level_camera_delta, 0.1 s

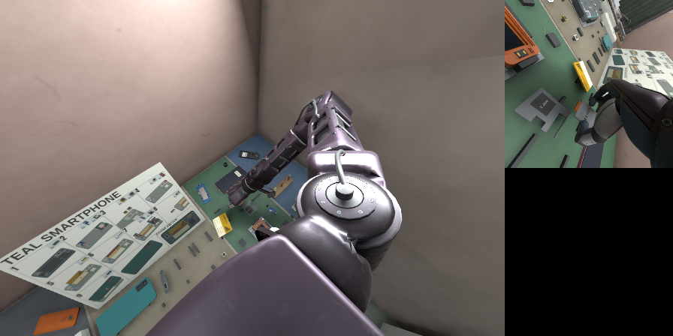R -66 661 272, -20 94 27, -75 3 -66, 19, tips 14 16 90, 14 57 91, 6 37 57, -8 35 51, -18 34 46. Base. Camera 709, 0 84 55, 100 0 0

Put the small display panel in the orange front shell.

R537500459501499499497t500502499i501497499m500500500r500500500l500500500 B500500500
